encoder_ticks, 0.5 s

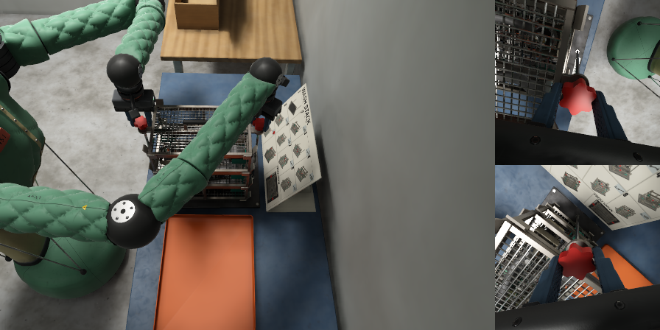R joints 99 19 -89 72 -83 96 3, 924 -4 357, 0 0 -100, 77 -64 0, 40. L joints 90 32 -72 126 -80 104 3, 555 16 357, 0 0 -100, -100 4 0, 40. Torso joints 597. Base. Camera 784 -694 1221, 9 53 -85, 100 -8 5
3180,2263,1035,2868,1101,3140,2084,40,3077,2412,1225,3477,1141,3234,2080,40,597,0,0,2048

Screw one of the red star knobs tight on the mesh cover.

3190,2264,1017,2868,1116,3127,2774,31,3039,2401,1264,3481,1123,3266,1367,30,597,0,0,2048
